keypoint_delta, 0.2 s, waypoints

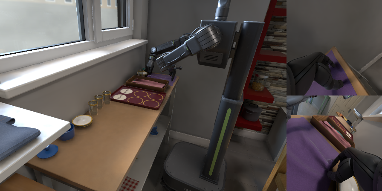R 89 484 1480, -2 100 -1, -34 -1 -94, 10, tips 12 23 104, 13 55 105, 6 37 62, -9 34 54, -18 33 50. L 281 500 1412, 0 100 0, -34 0 -94, 27, tips 12 -12 105, 12 -66 105, 6 -37 63, -8 -33 56, -18 -33 50. Base. Camera 514, 2 43 90, 100 -5 0

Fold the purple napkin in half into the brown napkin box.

R502499500502500504498500495t500496500i499504500m500500500r500500501l501500500 L500500500501500504498500496t500500500i500500500m500500500r500500500l501500499 B500500500
